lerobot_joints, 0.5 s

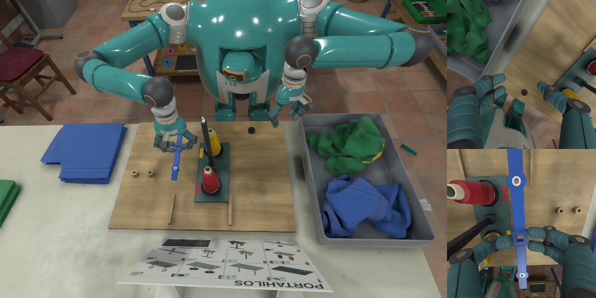R joints 83 65 -56 109 -88 99 -29, 449 -209 993, 2 -2 -100, 2 -100 2, 20, tips 0 -21 129, 12 16 131, -12 16 130. L joints 97 61 -62 122 -77 96 25, 369 130 1038, 0 0 -100, 52 -85 0, 52, tips 0 35 145, 12 -34 147, -12 -34 147. Torso joints 468. Base. Camera 877 -9 1622, -56 -7 -83, -4 100 -6
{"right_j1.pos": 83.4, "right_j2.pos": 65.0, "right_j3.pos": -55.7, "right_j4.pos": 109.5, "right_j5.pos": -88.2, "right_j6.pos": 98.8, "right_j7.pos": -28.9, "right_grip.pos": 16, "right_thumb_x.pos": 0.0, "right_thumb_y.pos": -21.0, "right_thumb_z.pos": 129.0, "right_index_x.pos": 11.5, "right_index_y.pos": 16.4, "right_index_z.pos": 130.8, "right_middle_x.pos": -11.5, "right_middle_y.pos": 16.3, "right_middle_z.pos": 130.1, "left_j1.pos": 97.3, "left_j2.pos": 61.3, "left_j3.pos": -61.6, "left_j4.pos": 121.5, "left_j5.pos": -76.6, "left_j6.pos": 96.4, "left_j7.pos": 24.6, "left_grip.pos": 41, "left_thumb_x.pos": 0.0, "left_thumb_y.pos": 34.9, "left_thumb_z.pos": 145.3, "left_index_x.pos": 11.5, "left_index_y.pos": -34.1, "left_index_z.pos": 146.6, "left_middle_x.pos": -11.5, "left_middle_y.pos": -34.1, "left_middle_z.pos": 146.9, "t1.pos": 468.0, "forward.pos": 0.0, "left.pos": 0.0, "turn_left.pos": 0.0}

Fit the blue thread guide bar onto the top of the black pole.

{"right_j1.pos": 105.9, "right_j2.pos": 66.8, "right_j3.pos": -64.0, "right_j4.pos": 101.3, "right_j5.pos": -73.1, "right_j6.pos": 104.2, "right_j7.pos": -30.3, "right_grip.pos": 4, "right_thumb_x.pos": 0.0, "right_thumb_y.pos": -18.3, "right_thumb_z.pos": 128.2, "right_index_x.pos": 11.5, "right_index_y.pos": 13.5, "right_index_z.pos": 129.8, "right_middle_x.pos": -11.5, "right_middle_y.pos": 14.2, "right_middle_z.pos": 129.2, "left_j1.pos": 97.3, "left_j2.pos": 61.4, "left_j3.pos": -61.5, "left_j4.pos": 121.6, "left_j5.pos": -76.6, "left_j6.pos": 96.4, "left_j7.pos": 24.6, "left_grip.pos": 41, "left_thumb_x.pos": 0.0, "left_thumb_y.pos": 34.4, "left_thumb_z.pos": 145.3, "left_index_x.pos": 11.5, "left_index_y.pos": -34.2, "left_index_z.pos": 146.6, "left_middle_x.pos": -11.5, "left_middle_y.pos": -34.3, "left_middle_z.pos": 146.9, "t1.pos": 467.5, "forward.pos": -0.1, "left.pos": -0.1, "turn_left.pos": 0.0}
